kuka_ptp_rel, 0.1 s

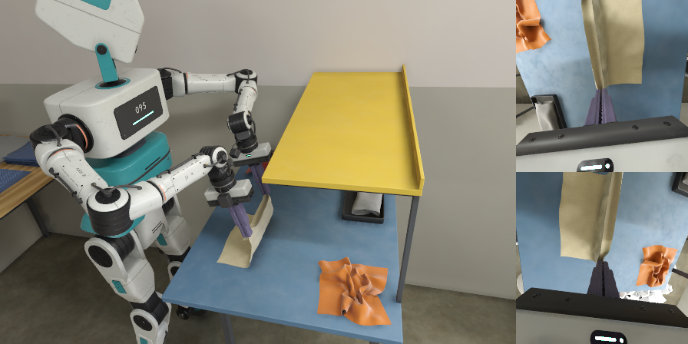R joints 78 28 -89 103 65 -83 -19, 487 -74 127, 26 3 -97, 96 10 26, 2. L joints 81 39 -93 113 65 -82 -8, 464 143 128, 25 2 -97, -96 -10 -26, 2. Torso joints 405. Base. Camera 887 -815 841, -36 77 -52, 92 37 -9

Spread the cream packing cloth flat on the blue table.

R: PTP_REL {A1 -0.39, A2 -0.66, A3 -0.09, A4 -2.14, A5 0.17, A6 0.79, A7 -1.30}
R: GRIP(0.0)
L: PTP_REL {A1 0.25, A2 -0.51, A3 -1.03, A4 -1.96, A5 0.44, A6 1.40, A7 -1.05}
L: GRIP(4.4)
